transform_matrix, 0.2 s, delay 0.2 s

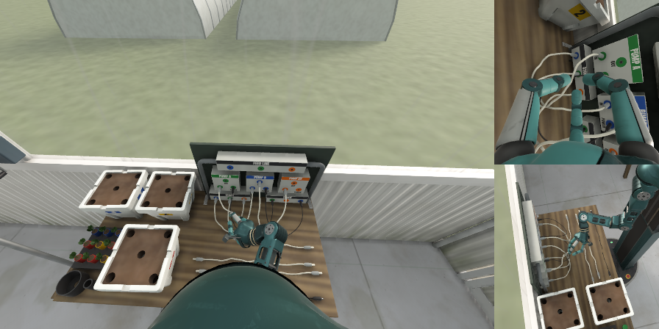R 449 20 960, 76 44 -47, 64 -61 46, 24, tips 0 -20 152, 17 10 152, -17 10 152. Base. Camera 109 -8 1694, 67 -7 -74, -10 -100 0
matrix: 0.087 0.641 0.763 0.449 0.655 -0.614 0.441 0.020 0.750 0.461 -0.473 0.960; gripper: 0.024; thumb: 0.000 -0.020 0.152; index: 0.017 0.010 0.152; middle: -0.017 0.010 0.152
base: 0.000 0.000 0.000

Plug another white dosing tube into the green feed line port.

matrix: -0.074 0.811 0.581 0.410 0.677 -0.387 0.626 0.074 0.732 0.439 -0.520 0.916; middle: -0.018 0.010 0.152
